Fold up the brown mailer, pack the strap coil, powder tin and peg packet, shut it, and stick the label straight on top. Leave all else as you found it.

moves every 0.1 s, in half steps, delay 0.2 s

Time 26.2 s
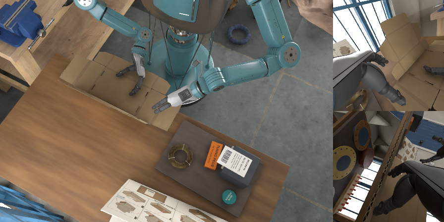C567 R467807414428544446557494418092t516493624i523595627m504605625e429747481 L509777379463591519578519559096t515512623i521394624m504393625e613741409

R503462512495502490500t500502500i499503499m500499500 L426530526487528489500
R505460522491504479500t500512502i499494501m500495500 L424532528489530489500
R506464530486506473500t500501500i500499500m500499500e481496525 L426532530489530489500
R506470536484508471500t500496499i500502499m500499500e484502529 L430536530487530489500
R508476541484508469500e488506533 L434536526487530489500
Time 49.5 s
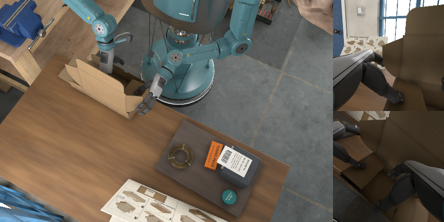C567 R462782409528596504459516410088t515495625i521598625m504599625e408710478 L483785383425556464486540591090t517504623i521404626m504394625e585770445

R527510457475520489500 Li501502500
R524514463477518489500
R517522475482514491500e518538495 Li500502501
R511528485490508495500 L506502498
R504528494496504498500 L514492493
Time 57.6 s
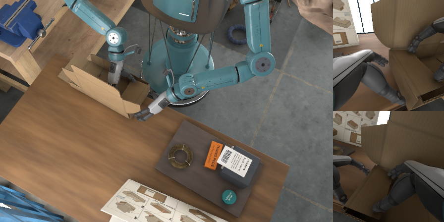C567 R469790398537590477444502417088t515495625i521598625m504599625e414725476 L488802387442574533547497588096t515512623i521395624m504394625e597748407

hold
Rm500499501
hold
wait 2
R506516498498498498500 L500500502
R512532497498498496500 L500500506500498500500
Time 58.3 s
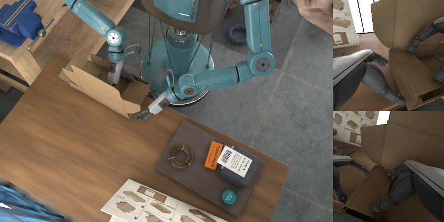C567 R469790398537590476444502417088t515495625i521598625m504598626e414725476 L488802387442574533547497588096t515512623i521395624m504394625e597748407

R512542495496498494500m500500499 L496502508
R512544495496498492500e514528503 L494502506
R514544493497500490500e516526501 L494500506
R517538491496500492500 L492500506
R519528489496500496500 L492500506
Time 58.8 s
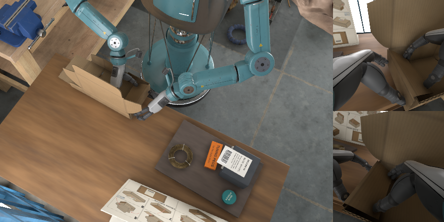C567 R472799396542587475445502416088t516495625i521598625m504598625e418732477 L488802388442574533546497589096t514512623i521395624m504394625e597750408

R521516487496500498500t499501500 L494500504
R521508487 L496500504t502500500i501499500
R519502489 L496500504
R521500491 L494500506t503500500
R523500489t505502500 L492500506t504500500
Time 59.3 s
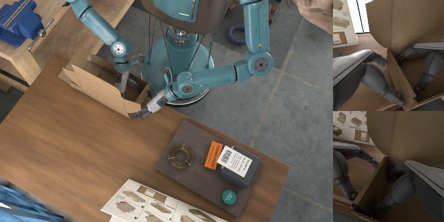C567 R477804394545585473445502417089t512494624i520598625m504598625e422736475 L487802388442575533546497589096t513512623i520394624m504394625e596750409

R525498487498500498500t507502501 L490502507t505500500i503500500
R527496488t508502501 Lt506500500i504500500
Rt510502502i504500501 Lt507500500
Rt511502501 Lt507499500i504501500
R510496497t511502501i505500501 L490500507t508497501
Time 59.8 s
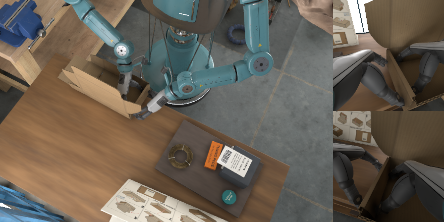C567 R480804392545585473444503417088t509495624i518599625m504598625e424737473 L487802388442575533546497589096t513513622i520393624m504394625e596750409

Rt512501500i505499500 Lt509497501
Lt509496501i503503501
Rt512501500 Li503504502
Rt512501501i504498501 Li503505502
Rt513501501 Li503507502
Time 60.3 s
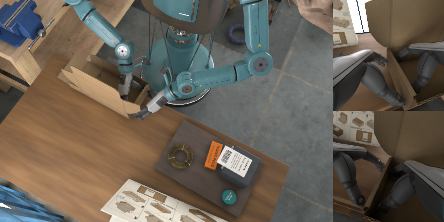C567 R480804392544585473444502417088t512496624i521600625m504598625e424737474 L487802388442575533546497589096t514512622i521392623m504394625e596750409

Rt513500501i504497501 Lt509497501i502508503
R514492495t513500501 Li502509503
R514488495t514500500i503497500 Li502511503
R516488493 Lt509496501
Li502510503
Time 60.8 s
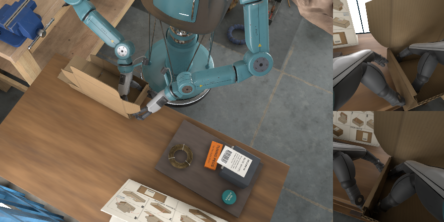C567 R479804392544586473444502417088t513495625i522599625m504598625e424736474 L487802388442575532546497589096t515513622i521395624m504394625e596750408

Rt514501500i503497501 Li502510503
R516490495t515501500
Re503494490 Li502510502
hold
Rt515502501
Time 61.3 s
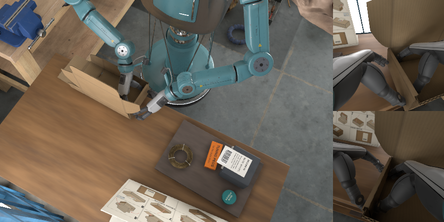C567 R479803392544586473444502417089t514495624i521598625m504598625e424736473 L487802388442575532546497589096t515513622i521399626m504394625e596750408

Rt516502501
Li502508502
Rt516502500 Li502509502
Ri503498501
Rt516503500
R514496495 L489502511
R512502495 L491502512
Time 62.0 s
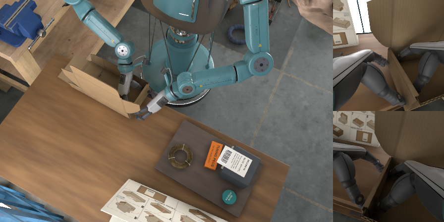C567 R479803392544586473444502417088t514495624i521598626m504598625e423736473 L487802387442575532546497589096t515512622i521400626m504394625e596750408

R512506495t516503500 L493502510i502509502
R512508497i502497500 L493500510
R510508499 L494498508
R506508500i501498500 L494498508t508498500i502506501
R496504504t510504500 L494496506
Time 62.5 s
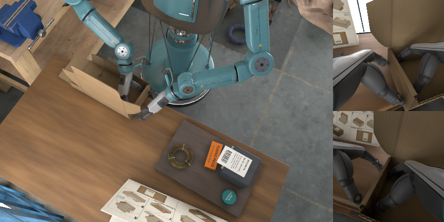C567 R479805392544585472445502417089t518494624i523598626m504598625e424737474 L488802387442575532546497589096t514511622i521404627m504394625e597749408

R487498509i500499500 L494494506t508498500i501503500
R483478509502502502500t505503501i499500500 L494496504500498500500
R486454507i498502500 L496498504t505499500i499490498
R492434504502502506500t501501501e476456493 Li499488498
R498426502504500506500t499500500e481450485 Lt500499500i499489497
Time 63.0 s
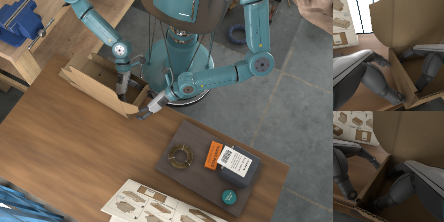C567 R477802394545585473445502416085t525497625i523597626m504598625e420734476 L487802388442575533547497588093t519509622i523408627m504394625e596750408

R508434498506500506500t498499500e489458479
R518450495504500506500t492498499e501472476 Lt497502501
R526474494t491498499 Lt496504501
R525494491
R516502495 Lt498502500
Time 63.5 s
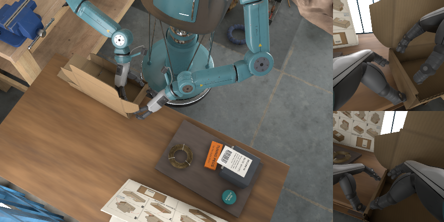C567 R478786394540588475445501417087t520497625i521598626m504598625e419725471 L487802388442575532546497589096t518510623i521399626m504394625e596750409

R506502498
Lt499500500
hold
hold
R498510498500502500500 L494500500500502500500
R496522498 L490500499500504500500
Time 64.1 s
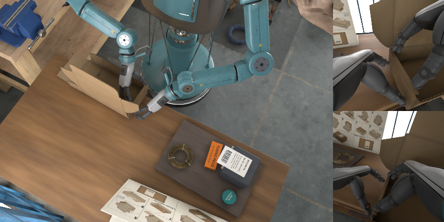C567 R481787393540588475445502416088t516495624i521598626m504598625e420726469 L487802388442575532546497589096t515512623i521399626m504394625e596750409

R496524500 L492500500
R496520502
R496522504t498501500
R496528504502502500500t496501500 Li500494498
Li500493498
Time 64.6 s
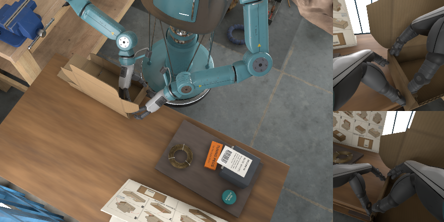C567 R481790392540588475445501417089t518494624i522598626m504598625e421728470 L486801388443575533548497588096t515512623i521399626m504394625e595749408

Rt494503500i497501499
Rt493503501 Li500499500
Rt492504501i496501499
hold
Rt491504500i495502499
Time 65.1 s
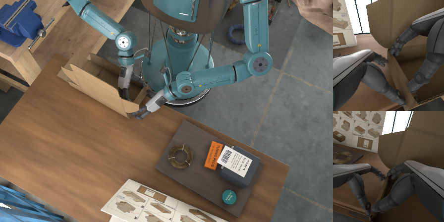C567 R480790392541587474444502417089t519493624i523597625m504598625e421729471 L486801388443575533548497588096t515512623i521393624m504394625e595750408

Rt491504500
Rt491504500i495501500
Rt491505500i496501500
Rt491505500
Rt491505500
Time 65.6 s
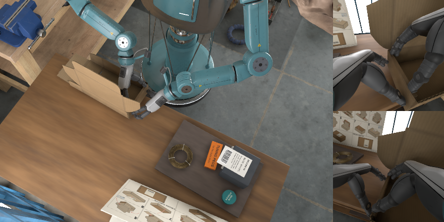C567 R481790392541587475444502417089t517494624i521598625m504598625e421728470 L486801388443575533548497588096t515512623i521395625m504394625e595750408

hold
R498518504t490505500
R500506504t490506500i497501500e502496494 L500500498
R492494506 L508498494
R483482509 L517494489498500498500
R481472511t501499500i502499500 L521492487
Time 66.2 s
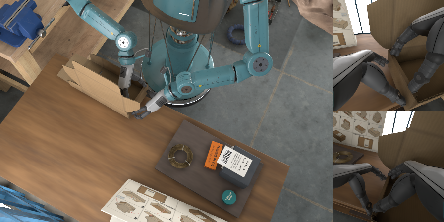C567 R481789393541588475444503417087t512497624i519600625m504598625e420727470 L486801388443575533548497588096t515512623i521395625m504394625e596749408

R481476513t507496500i503499500 L519492489498500498500
R488486507t507496500 L512496493
L504498498500500498500
Rt502499500 L500500500
hold
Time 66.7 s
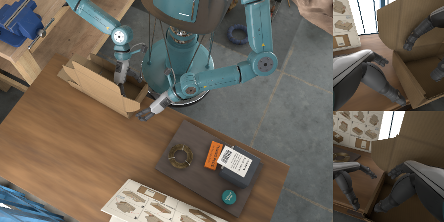C567 R476785395540588475444502417087t514496624i521598625m504598625e416724473 L491800385444576532547498588096t515512623i521395625m504394625e599747407

R500502502 Lt500498501i500503501m501504501
R490508505498496500500 Lt500493502i500508501m501509501
R475518513498490502500 Lt500488501i500511500m500513500
R457532522496484502500e472496540 Lt500488501m500512500
R444544529492478502500e467498554 Lt500490499i500505498m500512500
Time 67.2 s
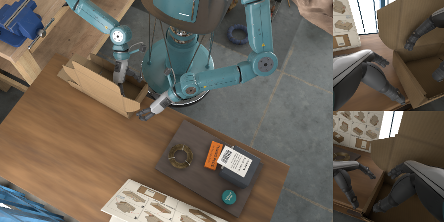C567 R474786396540588476447501415088t515495624i521599625m504598625e415725475 L490800385444576532547497588086t515505625i521405627m504403625e599747406

R438550534490476501500e468504562 Lt500491499i500507499m500505500
R438554536492478500500 L500500500t500497500i500505500m500505500
R452550529494482500500 L498486492496496504500i500501500m500501500e504498500
R467544518496488500500 L497466482492490508500t500495500i500503500m500503500
R483536509 L498446470485484513500t500499500i500502500
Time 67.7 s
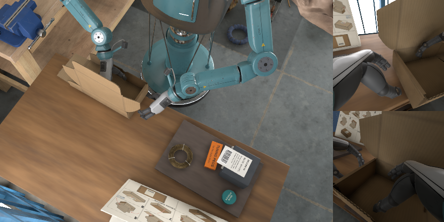C567 R459799405544587478464494407088t515495624i521599625m504598625e408726490 L490799385443576531546499589066t515494625i521413625m504414625e599747406

R494532502 L500432460481480517500t500499500i500503500
R500528500 L507430456481478517500t500499500
R502526500 L512438459481478517500t500499500
R502518500 L508456470485484513500
L499474486491490510500
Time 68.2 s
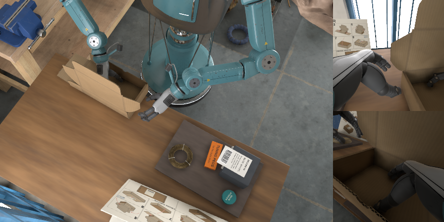C567 R457807406545586478466494406089t516494624i521599625m504598625e409730492 L491782374429570508529519594060t515491625i521416625m504416625e602751413

L482486507496494504500
Rm499501501 L471494524e477518511
Rt498503500 L473500543498498500500e481520517
Rm498501501 L483502557498498500500
Rm498502501 L490504566498496498500
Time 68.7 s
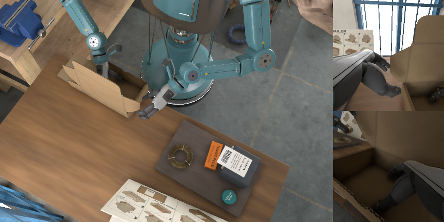C567 R457807405545587478466494406089t516494624i521599625m505598625e409730491 L487777377427568500523524594060t515491625i521416625m504416625e599756417

Rt497503501 L490504568498494498500
Rt497504501m498502501 L474502561496492498500i501501500
L453498551496494498500
Rm498502501 L436496534496496500500i502504501e433520522
L429494516496498502500
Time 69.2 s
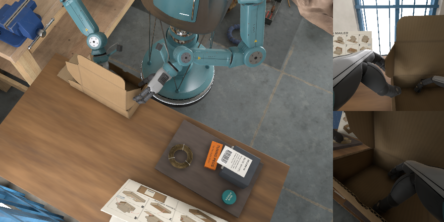C567 R457806406545587478466493406089t516494624i521599625m504598625e409730491 L481778393428569494517527595062t515491625i520413625m504416625e591764429

Rt497504501 L434496498i502505500
Rm498502501 L441500487498500502500i501503500
Rt497504501 L451502481498500502500
L461502482i500499500
Rt497504500 L477500487498500500500i500498500
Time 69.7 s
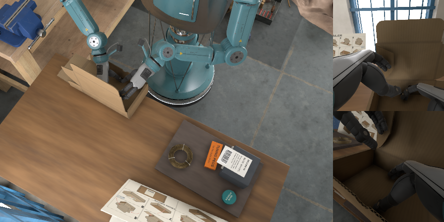C567 R457806406545587478466493406089t515495625i521599625m504598626e409730492 L465777393427568491515529594059t515491625i522419626m504416625e575766430

L490500493i500498500m500499500
Li500498500
L498502498
Rt497505500m499502500 Li499498500m500498500
hold
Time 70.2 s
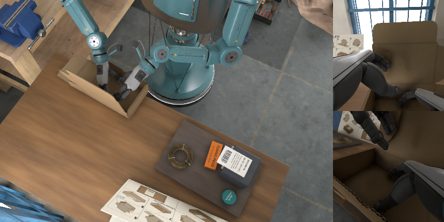C567 R457806406545587478466493406089t515495624i521599625m504598626e409731492 L462777391427568490515530594059t515491625i522417626m504417625e572765429

Rt497505501
Lm501498500
L502502498i500498500
L516502505
L531502514502500498500e532504500
L547502523504502498500e550504503
